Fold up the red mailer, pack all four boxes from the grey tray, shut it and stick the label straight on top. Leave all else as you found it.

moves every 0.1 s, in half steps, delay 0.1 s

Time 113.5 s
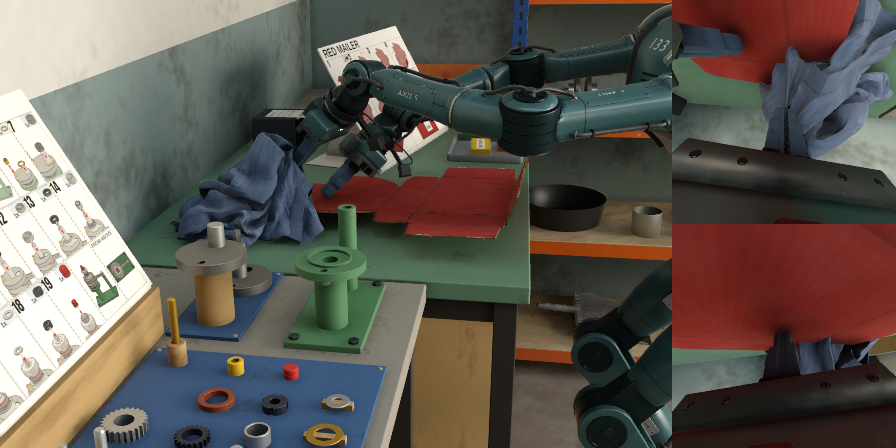C520 R493626627430567477530500405000e596577677 L480604611443574536447500415003e569572543

hold
hold
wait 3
R509546499 L494472498
L493468495504500506500
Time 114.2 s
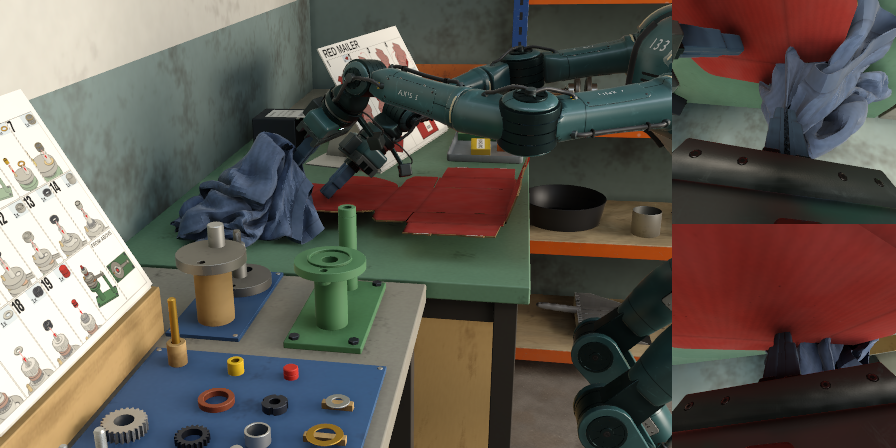C520 R493625627430567477530500405000e596577677 L480604611443574536447500415003e569572543

L493466495
R511546500 L492466493
L492464493505500508500
L492462493
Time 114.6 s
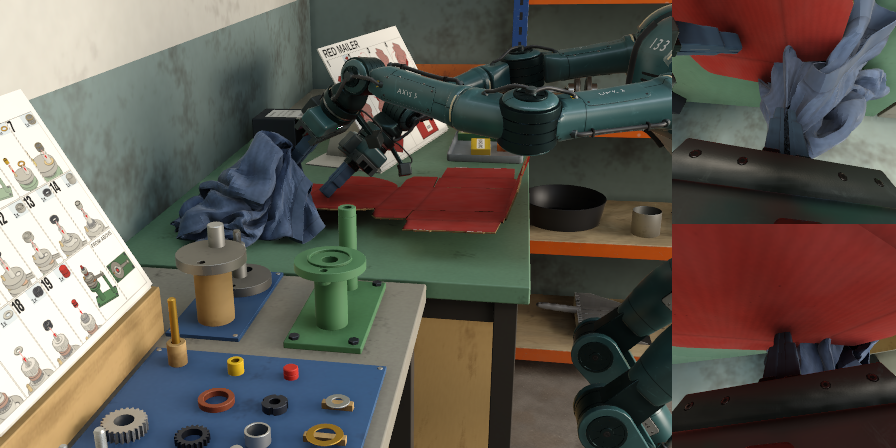C520 R493625627429567477531500405000e595577677 L480603609443574536446500416003e569571543

R510550502 L492462493
L492462493
L490462492
R511554504 L489460489505498508500
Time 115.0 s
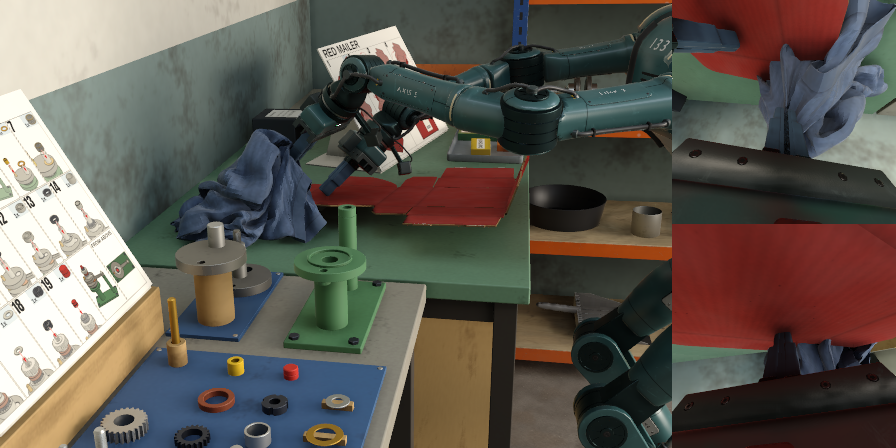C520 R492624626429566477531499405000e595576677 L479601608443573537446500416003e569571542

R511554504 L491458490
L489458489
R512556507 L489458489
L489456489505498510500
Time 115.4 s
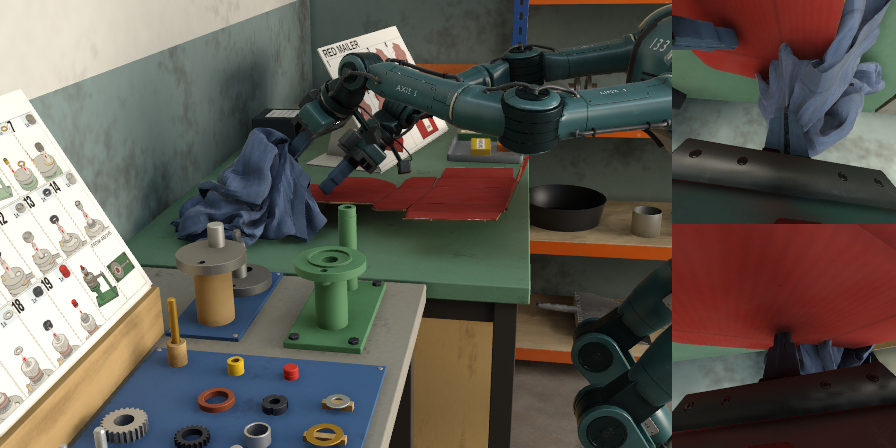C520 R492623626429566476531499405000e595576677 L479600607442573537446500416003e569570542

L488454487
R514560508 L488454487
L489456489
L490458492505498510500
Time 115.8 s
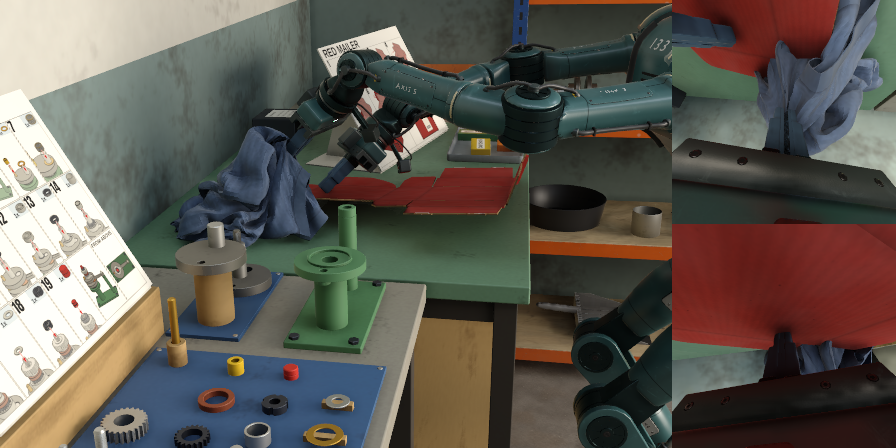C520 R492622626428565476531499405000e595576677 L478598606442573537446500416003e569570542

L490460492
hold
hold
hold
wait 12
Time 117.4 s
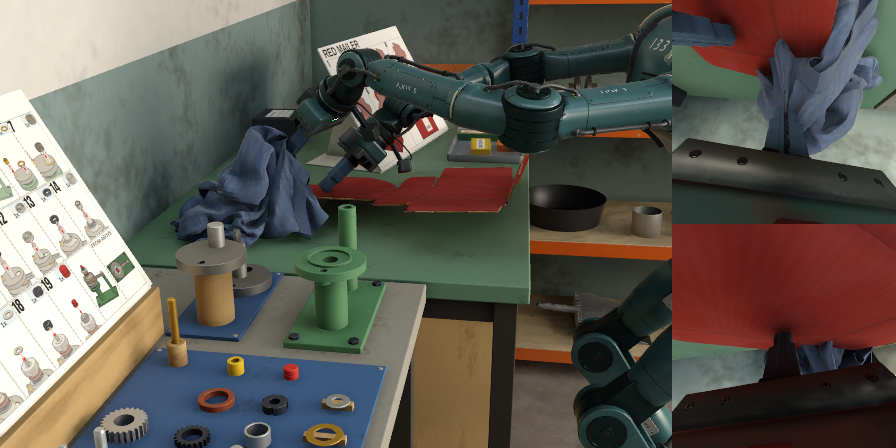C520 R492622626428565475531499405000e595576677 L478598606442572538446500416003e569570542

hold
hold
hold
hold
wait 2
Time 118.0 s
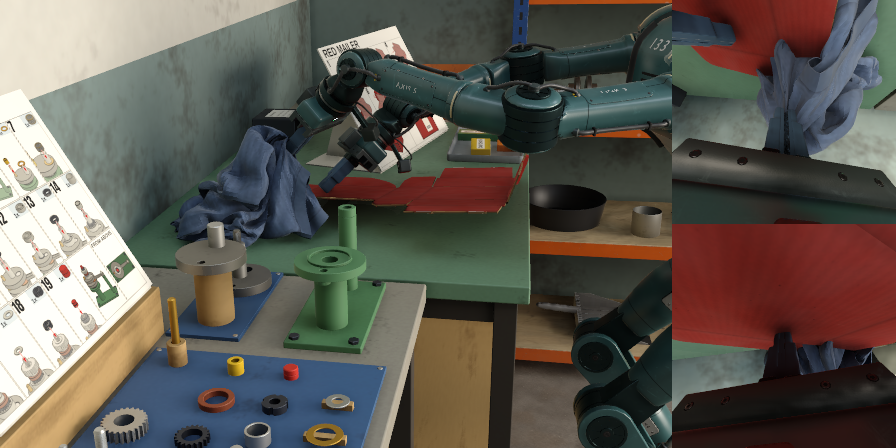C520 R492622626428565475531499405000e595576677 L478598606442572538446500416003e569570542

hold
hold
hold
hold
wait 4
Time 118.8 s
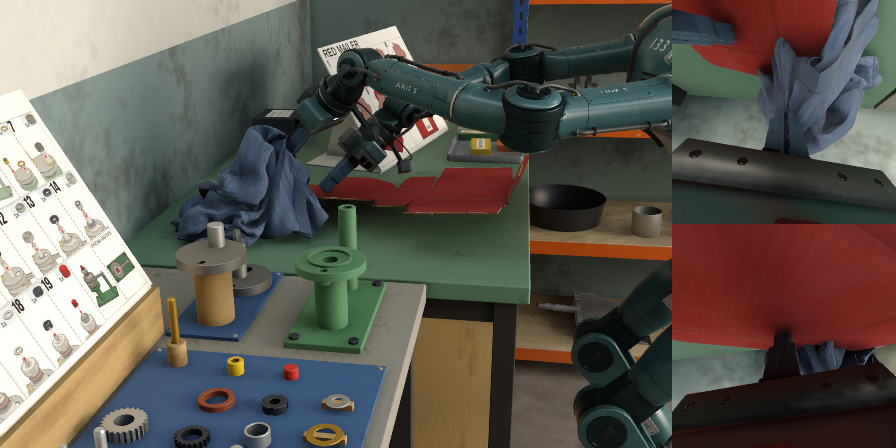C520 R492622626428565475531499405000e595576677 L478598606442572538446500416003e569570542

hold
hold
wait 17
L488468487503498508500
L486470482
